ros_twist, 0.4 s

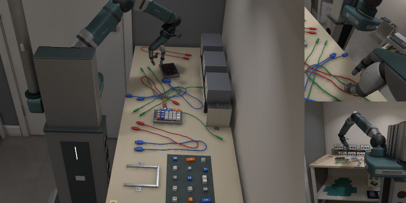R 327 -364 137, -22 -9 -97, -37 93 0, 14, tips 15 26 125, 15 67 126, 6 44 74. Base. Camera -1418 -405 1184, 80 3 -60, 4 -100 0

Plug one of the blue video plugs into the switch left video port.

twist: {linear: {x: 0.016, y: -0.029, z: -0.043}, angular: {x: 0.05, y: -0.11, z: 0.11}}
gripper: {position: 0.014}
thumb: {thumb_x: 0.000, thumb_y: 0.000, thumb_z: 0.000}
index: {index_x: 0.000, index_y: 0.000, index_z: 0.000}
middle: {middle_x: 0.000, middle_y: 0.000, middle_z: 0.000}
cmd_vel: {linear: {x: 0.000, y: 0.000}, angular: {z: -0.002}}
